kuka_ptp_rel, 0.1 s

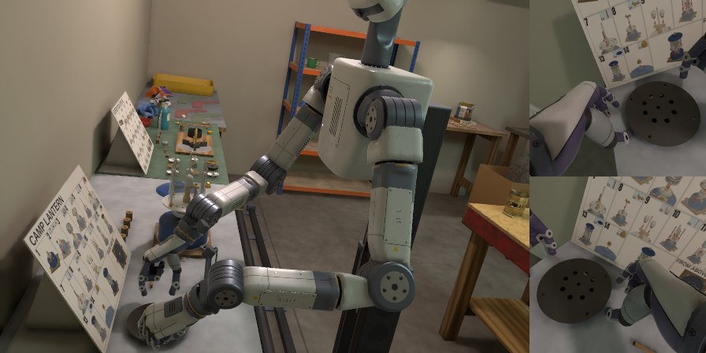R joints 28 -3 -56 71 3 -51 60, 531 150 864, -4 34 -94, 99 11 0, 33, tips 15 14 124, 15 80 125, 7 44 75, -10 41 66, -21 39 59. L joints -2 28 -1 92 42 -50 10, 514 311 864, 4 -34 -94, -99 -10 0, 32, tips 15 -14 124, 15 -79 125, 6 -43 75, -10 -40 66, -21 -39 60. Torso joints 861. Base. Camera 513 1136 1538, -19 -92 -33, -98 14 15

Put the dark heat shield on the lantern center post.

R: PTP_REL {A1 0.49, A2 0.29, A3 -1.43, A4 -0.96, A5 0.10, A6 1.01, A7 1.44}
R: GRIP(32.7)
L: PTP_REL {A1 0.06, A2 -0.25, A3 -0.19, A4 -0.90, A5 0.15, A6 0.74, A7 -0.59}
L: GRIP(32.1)
